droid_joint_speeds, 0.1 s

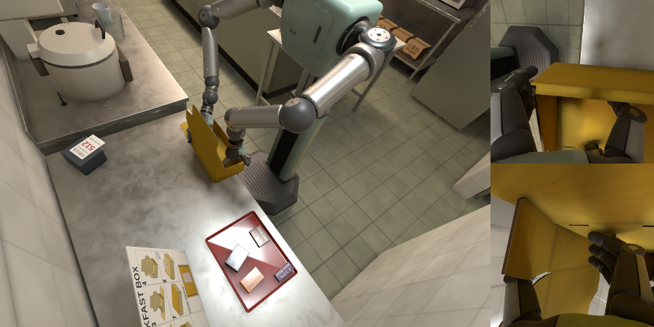R joints 51 41 -119 88 29 -9 -44, 521 -85 842, 61 62 -50, -79 56 -27, 57, tips 0 -40 145, 23 32 144, 0 34 146, -23 34 146. L joints 77 14 -124 87 -57 -9 -18, 428 102 823, -6 7 -100, 100 -3 -6, 103, tips 0 61 145, 23 -60 147, 0 -60 147, -23 -59 147. Torso joints 889. Base. Camera 869 597 1780, -42 -41 -81, -82 55 15

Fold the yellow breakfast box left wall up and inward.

[0.00, 0.00, 0.00, 0.01, 0.00, 0.00, 0.00, 0.58, 0.000, 0.000, 0.000, 0.000, 0.000, 0.000, 0.000, 0.000, 0.000, 0.000, 0.000, 0.000, -0.03, -0.01, -0.02, -0.04, 0.03, -0.01, -0.03, 0.17, 0.000, 0.000, 0.000, 0.000, 0.000, 0.000, 0.000, 0.000, 0.000, 0.000, 0.000, 0.000, -0.002, 0.000, 0.000, 0.00]
